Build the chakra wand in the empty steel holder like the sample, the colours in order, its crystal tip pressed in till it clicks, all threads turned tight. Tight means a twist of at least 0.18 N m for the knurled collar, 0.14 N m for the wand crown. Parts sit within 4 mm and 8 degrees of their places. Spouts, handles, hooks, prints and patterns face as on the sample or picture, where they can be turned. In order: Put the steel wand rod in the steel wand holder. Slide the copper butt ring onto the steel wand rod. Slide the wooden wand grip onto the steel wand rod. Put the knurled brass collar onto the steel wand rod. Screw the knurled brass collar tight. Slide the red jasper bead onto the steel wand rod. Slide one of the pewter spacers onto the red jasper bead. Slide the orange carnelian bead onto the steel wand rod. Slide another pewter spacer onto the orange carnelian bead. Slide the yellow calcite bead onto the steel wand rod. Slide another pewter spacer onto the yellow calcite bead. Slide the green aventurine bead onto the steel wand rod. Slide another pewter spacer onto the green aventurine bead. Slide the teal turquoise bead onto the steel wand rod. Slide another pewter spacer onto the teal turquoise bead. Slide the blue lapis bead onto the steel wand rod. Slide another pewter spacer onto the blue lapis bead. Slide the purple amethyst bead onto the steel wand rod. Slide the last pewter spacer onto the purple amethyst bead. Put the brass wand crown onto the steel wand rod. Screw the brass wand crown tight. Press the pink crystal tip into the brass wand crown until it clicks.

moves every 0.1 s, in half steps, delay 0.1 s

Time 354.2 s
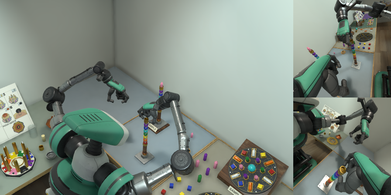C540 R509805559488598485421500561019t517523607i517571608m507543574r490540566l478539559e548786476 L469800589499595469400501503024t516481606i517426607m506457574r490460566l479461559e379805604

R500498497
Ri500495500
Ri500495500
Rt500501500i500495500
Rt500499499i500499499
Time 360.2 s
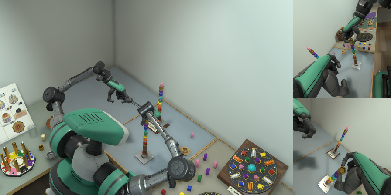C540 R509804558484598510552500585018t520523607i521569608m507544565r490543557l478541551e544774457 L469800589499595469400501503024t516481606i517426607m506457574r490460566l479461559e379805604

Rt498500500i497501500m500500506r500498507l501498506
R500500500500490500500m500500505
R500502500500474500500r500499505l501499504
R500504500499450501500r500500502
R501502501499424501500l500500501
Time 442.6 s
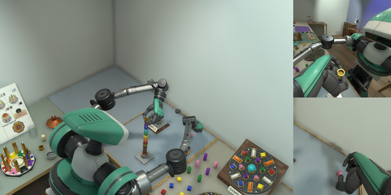C540 R581865601490599511573500568016t517525606i517569607m506544574r490540566l478539559e545810497 L507804558434571474463501593008t520470607i519438607m507456566r491460559l479460553e453793590

Lt499488494i502512494
L499500501t499493496i501508497m500499498r499499498
Ll500499499
Lt499491496i501508496m500499499r499499499
Lt500490495i502510495r500498499
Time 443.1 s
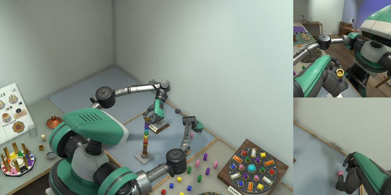C540 R581865601490599511573500568016t517525606i517569607m506544574r490540566l478539559e545810497 L507804558434571476466501594007t519469606i518439607m507455563r490459556l478459551e453792589

hold
Lt500493497i501508496r500499500
Lt500498499i500502499r500501500
Lt500501500i500499500
Lt500502500i500498500
Lt499503501
Lt499503501i499498500
Lt499506501i499494500m500500502r500501502l500501501
Lt498507499i498492500m500501506r500501504
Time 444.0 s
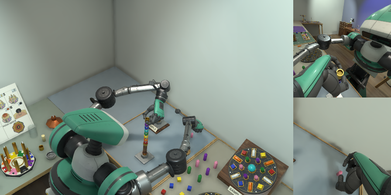C540 R581865601490599511573500568016t517525606i517569607m506544574r490540566l478539559e545810497 L507804558434571476466500594011t519472607i519437607m507455562r490458556l478458551e453792589

Lt498504499i499494500r500501507l501502505
Lm500500506l501501504
Lm500500506r500500504l501502504
Lr500500502l500501504
Lm500501504r500500502l500500504
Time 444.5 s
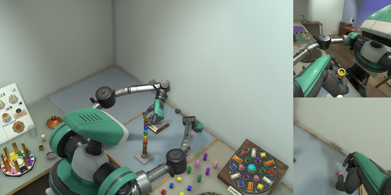C540 R581865601490599511573500568016t517525606i517569607m506544574r490540566l478539559e545810497 L507804558434571476466500594020t517477607i517429608m507456572r490460563l479461556e453792589

Lr500500502
Lr500500502
hold
hold
L499500499500492500500
L499500499500480500500e473506524
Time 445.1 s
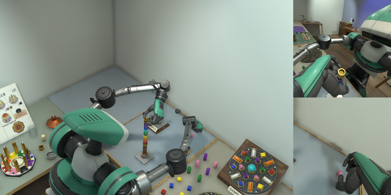C540 R581865601490599511573500568016t517525606i517569607m506544574r490540566l478539559e545810497 L507804558434571475465500594019t517477607i517429608m507457574r490460566l479461560e453792590

L497498500500462500500e455524546
L496498501500452500500e438532554
L496500504500456500500e442536547
L499498501500470500500
L500498497500484500500e480516514
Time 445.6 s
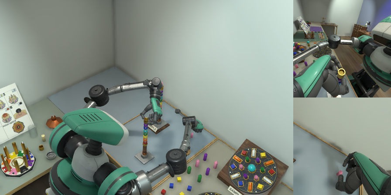C540 R581865601491599511573500568016t517525606i517569607m506544574r490540566l478539559e545810497 L507804558445571455437500578019t517477606i517429608m507457574r490460566l479461560e440798600

hold
hold
hold
L500498503t500497500i500503500
Lt500495500i500505500e506510500
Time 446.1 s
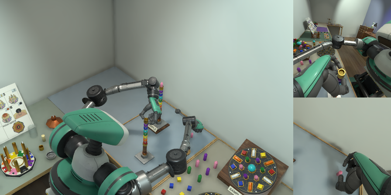C540 R581865601490599511573500568016t517525606i517569607m506544574r490540566l478539559e545810497 L507804558447571453433500575019t517477606i517429608m507457574r490460566l479461560e440799601

hold
Li500505500
Lt500498500i500505500e503508500
Li501505500
L500500500t500502500i500501500
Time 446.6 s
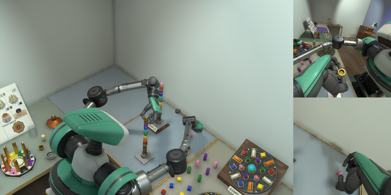C540 R581865601491599511573500568016t517525606i517569607m506544574r490540566l478539559e545810496 L507804558447571453434500575011t517472607i518436608m507457574r490460566l479461560e441801601

Lt500495497i501506497m500500498r500500499l500500499
Lt501487494i502511493m500500497r500500497l500500497
L499500499500502500500t502483492i503515491m500500497l501500497
L500500497500514500500m500500497r500500497
L501500499500528500500t502482492i504518490m500500497r500500497l501499498
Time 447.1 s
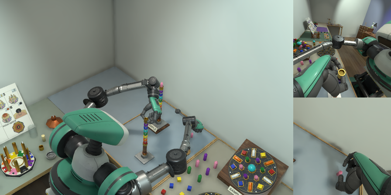C540 R581865601490599511573500568016t517525606i517569607m506544574r490540566l478539559e545810497 L507804558447571454435500576009t517471606i518437608m507457571r490460563l479461557e442801600

L501500499500534500500m500500497l500500498
L501500499500534500500m500500497r500500497l500500498
L500500497500530500500t501487494i503514494m500500497r500500497l500500498e536486469
L500502494500528500500t500492496i502509496m500500497l500499498e527458467
L500502497501524501500i501508497m500500497r500499497l500499498e514430463
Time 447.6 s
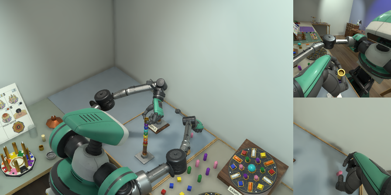C540 R581865601491599511573500568016t517525606i517569607m506544574r490540566l478539559e545810497 L507804558437571468456501590008t519471607i518438607m507457567r490460560l479460554e452800593

L500500500503514500500t498492496m500500497l500499498
Lt498490495i501510495m500499498l500499498
Lt498491495i502510496m500499498r499499499
L500500503500500500500t499490495i502511495m500499499l500499499
Lt499488494i502512494r499499499
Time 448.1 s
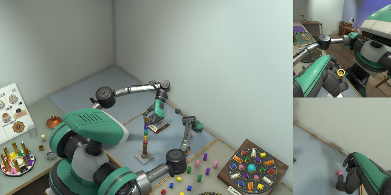C540 R581865601490599511573500568016t517525606i517569607m506544574r490540566l478539559e545810497 L507804558434571476466500594009t519471607i518438608m507456563r490458557l478459551e453791589

Lt499490496i502510495
Lt500497499i501504499
Lt500501500i500499500r500500501l500501500
Lt500501500
Lt499502500i499498500
Lt499503500i499498500
Lt499506499i499493500m500501502r500501501l501500501
Lt499505499m500501506r500501505l501501503
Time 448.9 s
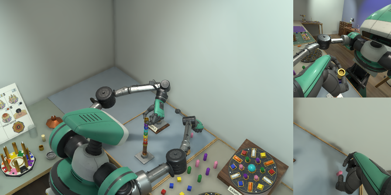C540 R581865601490599511573500568016t517525606i517569607m506544574r490540566l478539559e545810497 L507804558434571476466500594015t518475607i517434608m507456563r490458557l478459551e454791589

Lt499502499m500501508r500501504
Li500499500m500501507l501501505
Lt499499500m500500505r500500502
Lm500500504r500500502l500500503
Lr500500502l500500502
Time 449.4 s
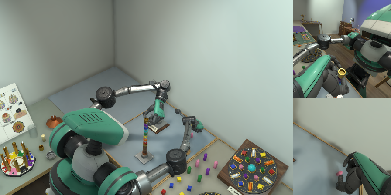C540 R581865601490599511573500568016t517525606i517569607m506544574r490540566l478539559e545810497 L507804558434571476466500594019t517477606i517429608m507457573r490459563l479460557e454791589

Lr500500502l500500502
Lr500500502
Lr500500502
Ll500501501
L499500499500498500500r500501501
L499500499500490500500
L497498500500480500500e475510526
L496498501500464500500l501500500e457522544
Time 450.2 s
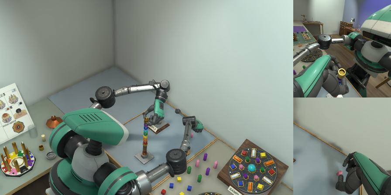C540 R581865601490599511573500568016t517525606i517569607m506544574r490540566l478539559e545810497 L507804558435571473462500592018t517477607i517429608m507457574r490460566l478461560e451792591

L496498501500452500500e441534554
L496500501500456500500e445536547
L497498500500470500500
L500500497500484500500
hold
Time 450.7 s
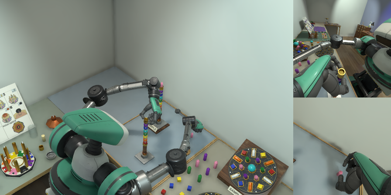C540 R581865601490599511573500568016t517525606i517569607m506544574r490540566l478539559e545810496 L507804558447571454434500575018t517477607i517429608m507457574r490460566l479461560e440798601

hold
hold
hold
L499498501t500497500i500503500e504514501
L500498503t501495500i501505500e508514500
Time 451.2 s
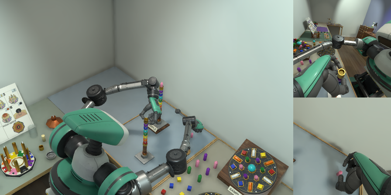C540 R581865601490599511573500568016t517525606i517569607m506544574r490540566l478539559e545810496 L507804558447571453434500575018t517476607i517430608m507457574r490460566l479461560e440799601

Li501505500e506514500
Li501505500
Lt500498500i500505500
Li500503500
Lt499499498i500503498
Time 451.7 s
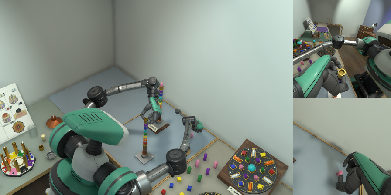C540 R581865601490599511573500568016t517525606i517569607m506544574r490540566l478539559e545810497 L507804558447571453433500575010t518472607i518436608m507457574r490460566l479461560e440801601

Lt501492496i502509495m500500497r500499498l500499498
Lt501486493i503514491r500500497l501500497
L500500500500502500500t502484493i503515491m500500497
L500500500500514500500t501483493i503518491m500500497r500500497l501500497
L500500497500528500500m500500497r500500497
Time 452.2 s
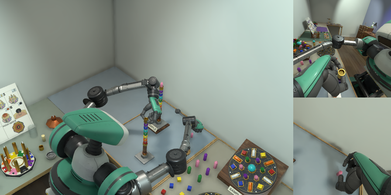C540 R581865601491599511573500568016t517525606i517569607m506544574r490540566l478539559e545810497 L507804558446571455436500577009t518471606i518437607m507457571r490460563l479461556e442801600

L501500496500534500500t501483492m500500497l500500498
L503500497500534500500m500500497r500500497l500500498
L501500499500530500500
L500500494500528500500m500500497r500499497l500499498e528468469
L499500496500524500500m500499497l500499498e514430466
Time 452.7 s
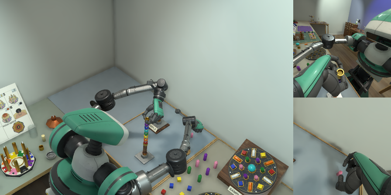C540 R581865601491599511573500568016t517525606i517569607m506544574r490540566l478539559e545810497 L507804558435571472460500592005t519469606i522441607m507456565r490460559l479460553e453798592

L500498500500514500500e504440473
hold
Li499513492r500499499l500499499
hold
hold
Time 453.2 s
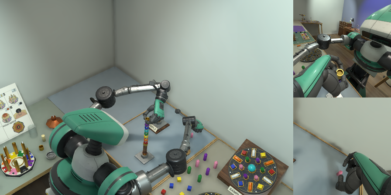C540 R581865601490599511573500568016t517525606i517569607m506544574r490540566l478539559e545810497 L507804559433571476466500594004t520468606i524442607m506455562r490459557l478459551e454791588

Lt500486491r499499499
hold
hold
hold
hold
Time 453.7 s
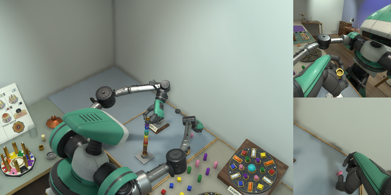C540 R581865601490599511573500568016t517525606i517569607m506544574r490540566l478539559e545810497 L507804558433570476466500594003t521467606i524443607m506454562r490458556l478459551e454791588

Lt500493496i497507495m500500501
Lt500501500i500501500
Li501499500
Lt499502499i501499499
Lt500502499i501499499
Lt499503500i500497499r500500501
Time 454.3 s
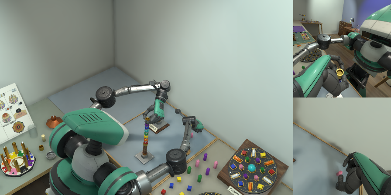C540 R581865601490599511573500568016t517525606i517569607m506544574r490540566l478539559e545810497 L507804558433571476466500594007t521469606i525440608m506454562r490458556l478459551e454791588

Lt497508500i498490500m500502505r500502503l501502503
Lt495512500i493485499m500502509r500502506l501502505
Lt497508500i494490500m500500506l500501504
Lt499502500m500500506r500500503l500500502
Li497501500m500501504r500500502l500500502
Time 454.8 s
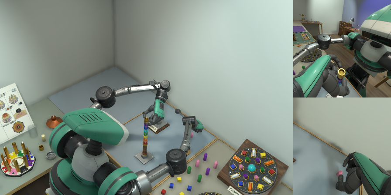C540 R581865601490599511573500568016t517525606i517569607m506544574r490540566l478539559e545810497 L507804558433571476466500594024t517480606i519427607m506455570r490460562l478460556e453791588

Lt500499500i498501500r500500502
Lr500500502
Lt499500500m500500501r500500502l501500502
L499494499r500500502
L497488497r500500502
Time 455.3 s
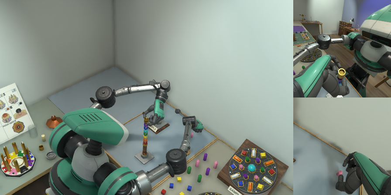C540 R581865601490599511573500568016t517525606i517569607m506544574r490540566l478539559e545810497 L507804558433571476466500594022t517479606i517428607m506457574r490460565l479461558e453791588

L497488497499498499500l500500501
L497492497
hold
hold
hold
hold
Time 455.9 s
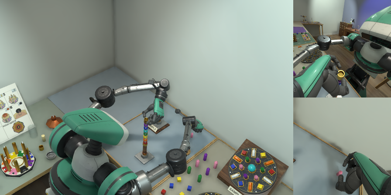C540 R581865601490599511573500568016t517525606i517569607m506544574r490540566l478539559e545810497 L507802558434571475465501594022t516479606i517428607m506457574r490460566l478461559e453790589

L500500500
hold
L500502500
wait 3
L497496500501498499500t499505501i499494500
L497494500503496494500t498511508i498489508e494502509
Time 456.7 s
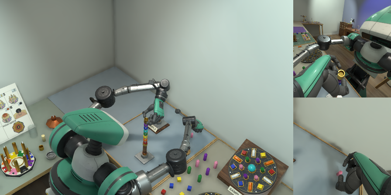C540 R581865601490599511573500568016t517525606i517569607m506544574r490540566l478539559e545810497 L507803558434571475465500594023t516480607i517427607m506457574r490460566l478461559e453790589

L499490499504490490500t499514514i498484517
L499488499506484489500t499516516i499484516e476504521
L499486501508478483500t500518510i500484508e465508530
L499486501511472480500t501516504i501489502e457516536
L499486501513470479500i500492500e451502533
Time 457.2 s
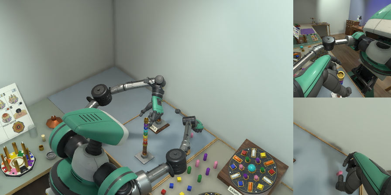C540 R581865601490599511573500568016t517525606i517569607m506544574r490540566l478539559e544810497 L507801558446579471453500588058t515502624i515403625m506457574r490460566l478461559e448791593

L497486500513470479500t500505499i501496499
L496488499515470479500
L497488500517470480500i500498499
L499488501517470483500
L499488499517470483500
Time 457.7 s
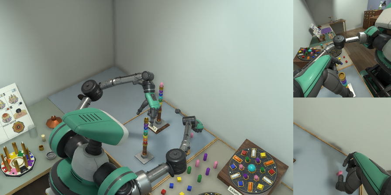C540 R581865601490599511573500568016t517525606i517569607m506544574r490540566l478539559e544810497 L508798558472592472429500571066t515510623i515401626m506457574r490460566l478461559e431788601

L499488499518470484500
L499488499521470484500
L497488500521470484500e455470498
L497488500521470487500
L499488499520474488500
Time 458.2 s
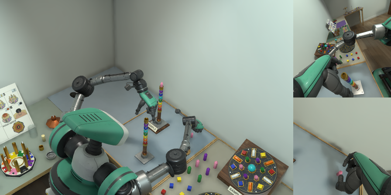C540 R581865601490599511573500568016t517525606i517569607m506544574r490540566l478539559e545810497 L508795559491598484413500549066t515510623i515401626m506457574r490460566l478461559e420782601

L499488499517478491500
L500490500514482494500
L500490500511484494500
L499494499508490497500
L499496499504496499500
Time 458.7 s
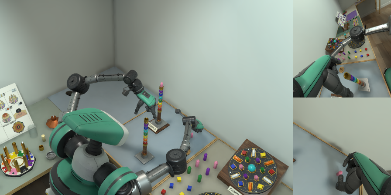C540 R581865601490599511573500568016t517525606i517569607m506544574r490540566l478539559e545810497 L508792559498600495406500534066t515510623i515401626m506457574r490460566l478461559e416778600

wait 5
L500498500
hold
Lt500501500i502495499m500500505
Li504494499m499496523
Lt500501500i507494499m498473544
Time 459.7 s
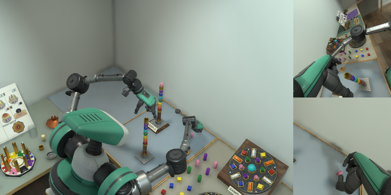C540 R581865601490599511573500568016t517525606i517569607m506544574r490540566l478539559e545810497 L509792559498600495406500534069t515511623i517398625m506457582r490460566l478461559e416777599

Lt500501499i507497499m499448544
Lt500501500m500442527
Lm502467508
Lm502482500
hold
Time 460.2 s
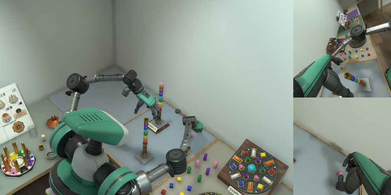C540 R581865601490599511573500568016t517525606i517569607m506544574r490540566l478539559e545810497 L509792559498600495406500534096t515512623i524399626m506399626r490460566l478461559e416777599

hold
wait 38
L499500499t500495501i500498499m500501499
L499502499t500489502i500504500m500507500
L499504499t500484501i500509500m500512500
L499504499t500487500m500512500
